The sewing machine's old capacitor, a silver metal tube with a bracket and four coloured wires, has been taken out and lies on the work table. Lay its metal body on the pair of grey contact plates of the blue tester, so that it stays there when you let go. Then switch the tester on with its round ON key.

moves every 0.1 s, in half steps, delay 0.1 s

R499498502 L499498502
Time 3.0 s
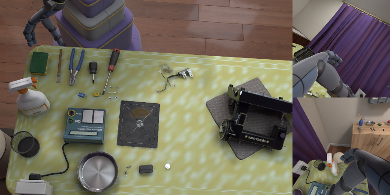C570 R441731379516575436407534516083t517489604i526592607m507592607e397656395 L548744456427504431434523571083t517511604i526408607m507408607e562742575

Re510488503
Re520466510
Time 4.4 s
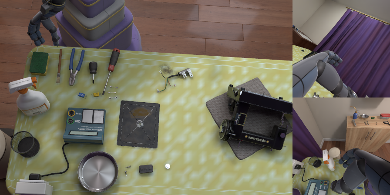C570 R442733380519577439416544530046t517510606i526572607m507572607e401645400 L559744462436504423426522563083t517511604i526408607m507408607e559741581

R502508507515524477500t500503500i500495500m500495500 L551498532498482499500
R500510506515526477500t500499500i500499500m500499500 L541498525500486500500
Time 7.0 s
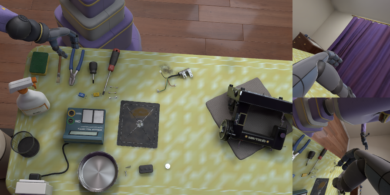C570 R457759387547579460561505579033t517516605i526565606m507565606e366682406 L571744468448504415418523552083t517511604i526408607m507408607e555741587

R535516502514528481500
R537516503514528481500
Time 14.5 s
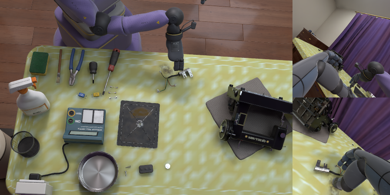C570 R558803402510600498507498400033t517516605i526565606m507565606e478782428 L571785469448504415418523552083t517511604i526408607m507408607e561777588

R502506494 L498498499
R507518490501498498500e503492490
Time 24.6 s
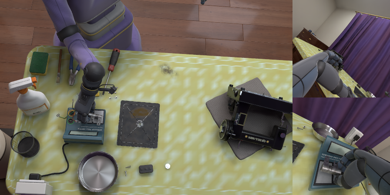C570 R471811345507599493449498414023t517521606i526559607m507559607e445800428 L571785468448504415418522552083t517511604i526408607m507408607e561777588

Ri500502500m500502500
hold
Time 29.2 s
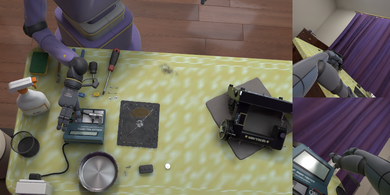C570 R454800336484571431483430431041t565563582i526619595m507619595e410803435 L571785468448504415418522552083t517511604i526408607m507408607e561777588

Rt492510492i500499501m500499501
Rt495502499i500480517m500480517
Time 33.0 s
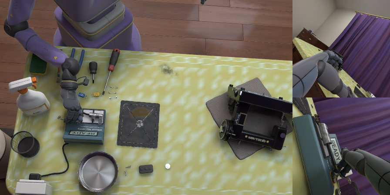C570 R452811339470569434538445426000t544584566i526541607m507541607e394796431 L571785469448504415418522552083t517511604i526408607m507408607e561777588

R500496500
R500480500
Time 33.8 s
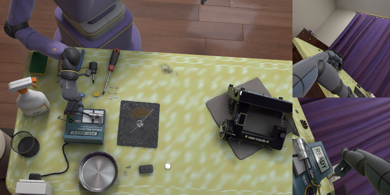C570 R455795344476569432528438427000t544584566i526541607m507541607e395797430 L571785468448504415418522552083t517511604i526408607m507408607e561777588

R509464526493506483500
R506478516497504489500
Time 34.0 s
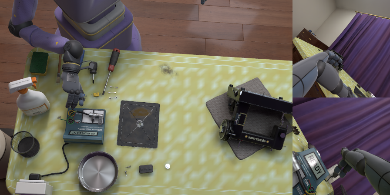C570 R457789348480569431519433428000t544584566i526541607m507541607e398799433 L571785468448504415418522552083t517511604i526408607m507408607e561777588

R504488507
R501494502498502499500
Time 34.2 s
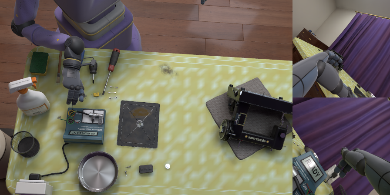C570 R457787350482569430515432429000t544584566i526541607m507541607e400800434 L571785468448504415418522552083t517511604i526408607m507408607e561777588

hold
R498498501500500500500
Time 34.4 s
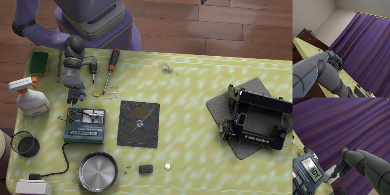C570 R458786350482569430514431429000t544584566i526541607m507541607e400800434 L571785468448504415418522552083t517511604i526408607m507408607e561777588

hold
hold
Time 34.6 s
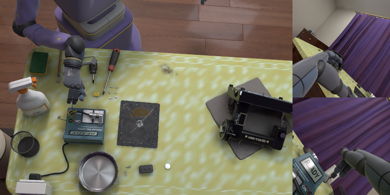C570 R458786350482569430514431429000t544584566i526541607m507541607e400800434 L571785468448504415418522552083t517511604i526408607m507408607e561777588

hold
Rt510491508i500508502m500508502
Rt514463527i500524504m500520504
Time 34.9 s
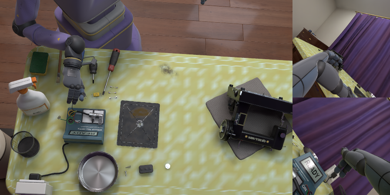C570 R458786350482569430514431429000t544584567i526541607m507541607e400800434 L571785468448504415418522552083t517511604i526408607m507408607e561777588

Rt496430539i500536503m500537503
Rt467417531i500542498m500543498
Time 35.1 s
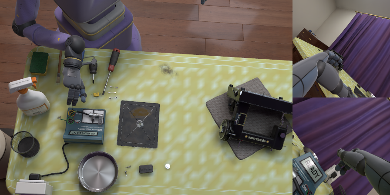C570 R458786350482569430514431429000t556567582i526554610m507554610e400800434 L571785468448504415418522552083t517511604i526408607m507408607e561777588

Rt464438516i500532496
Rt469462500m500518496
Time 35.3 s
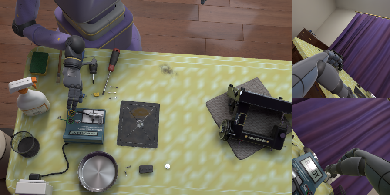C570 R458786350482569430514431429050t539515607i526580610m507580610e400800434 L571785468448504415418522552083t517511604i526408607m507408607e561777588

Rt487483496
Rt493491497
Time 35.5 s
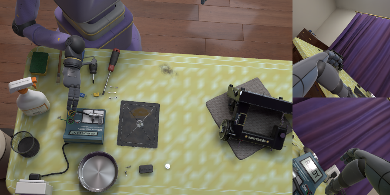C570 R458786350482569430514431429080t521495606i526590607m507590607e400800434 L571785468448504415418522552083t517511604i526408607m507408607e561777588

hold
hold
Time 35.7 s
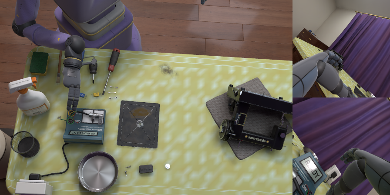C570 R458786350482569430514431429083t518490604i526592607m507592607e400800434 L571785468448504415418522552083t517511604i526408607m507408607e561777588

hold
hold
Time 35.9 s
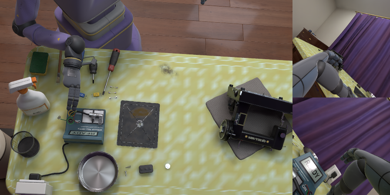C570 R458786350482569430514431429083t517489604i526592607m507592607e400800434 L571785468448504415418522552083t517511604i526408607m507408607e561777588

hold
hold
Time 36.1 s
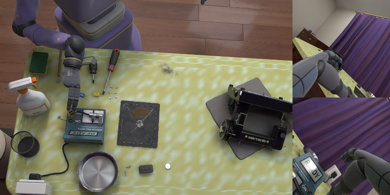C570 R458786350482569430514431429083t517489604i526592607m507592607e400800434 L571785468448504415418522552083t517511604i526408607m507408607e561777588

hold
hold
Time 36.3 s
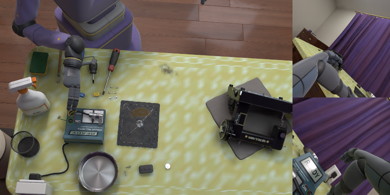C570 R458786350482569430514431429083t517489604i526592607m507592607e400800434 L571785468448504415418522552083t517511604i526408607m507408607e561777588

hold
hold
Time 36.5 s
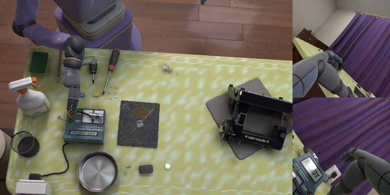C570 R458786350482569430514431429083t517489604i526592607m507592607e400800434 L571785468448504415418522552083t517511604i526408607m507408607e561777588

done
